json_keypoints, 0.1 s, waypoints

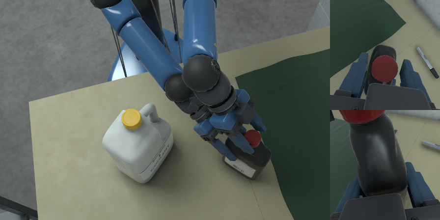R 771 127 117, 72 52 -46, 58 -81 -1, 59. L 790 143 223, 47 44 -76, 68 -73 0, 52. Camera 1040 -68 1006, -43 3 -90, 24 97 -8
{"right": {"points": [684.5, 64.9, 173.3, 747.6, 159.3, 117.8, 793.8, 94.8, 117.2]}, "left": {"points": [733.3, 89.9, 314.5, 814.3, 116.8, 222.7, 764.9, 169.4, 222.9]}}

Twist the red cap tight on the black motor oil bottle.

{"right": {"points": [684.4, 65.0, 171.7, 750.4, 155.7, 116.7, 791.1, 99.5, 116.5]}, "left": {"points": [734.8, 88.5, 315.5, 801.1, 131.0, 223.4, 778.7, 154.1, 223.6]}}
